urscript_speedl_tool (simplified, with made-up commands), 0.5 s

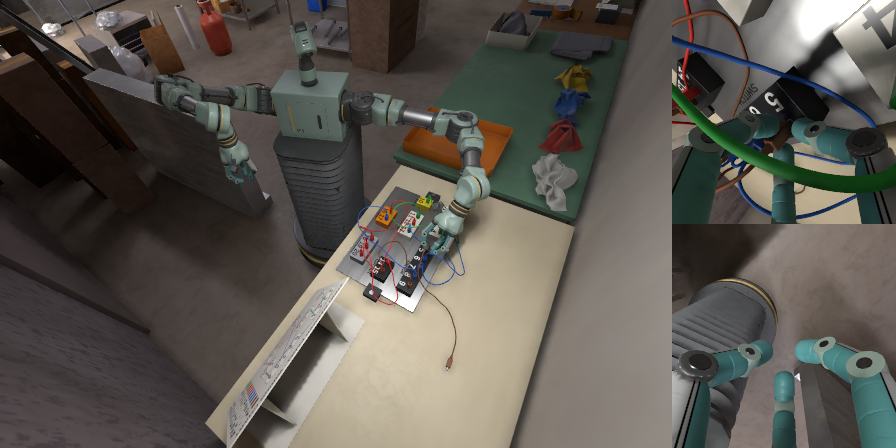R -394 719 761, 0 100 0, -96 0 28, 23, tips 0 -19 146, 17 9 147, -17 10 147. L 228 885 524, -47 80 -38, 60 60 53, 14, tips 0 16 146, 16 -4 146, -11 -7 144. Base. Camera 947, -8 80 59, 99 10 0

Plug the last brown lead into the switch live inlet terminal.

right: speedl(in_tool([0.000, 0.001, 0.000, 0.00, 0.00, 0.00]), a=5)
right: rq_move(214)
right: set_thumb([0.000, 0.000, 0.000])
right: set_index([0.000, 0.000, 0.000])
right: set_middle([0.000, 0.000, 0.000])
left: speedl(in_tool([0.002, -0.022, -0.019, -0.70, -0.01, 0.01]), a=5)
left: rq_move(212)
left: set_thumb([0.000, 0.005, 0.000])
left: set_index([0.002, -0.007, 0.001])
left: set_middle([-0.009, -0.005, 0.004])
set_base([0.000, 0.000, 0.000])
